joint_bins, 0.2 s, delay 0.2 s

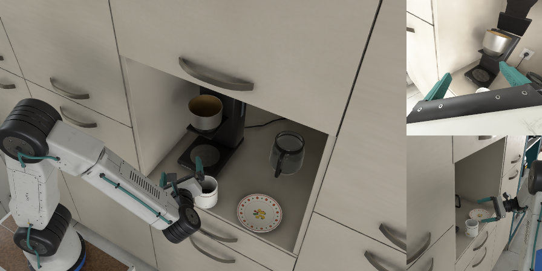R joints 69 8 129 73 91 14, 570 -302 215, 82 55 -19, 57 -69 46, 110. Camera -72 -778 1172, 60 37 -71, 52 -85 -1

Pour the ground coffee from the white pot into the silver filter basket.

129 137 142 155 100 142 255
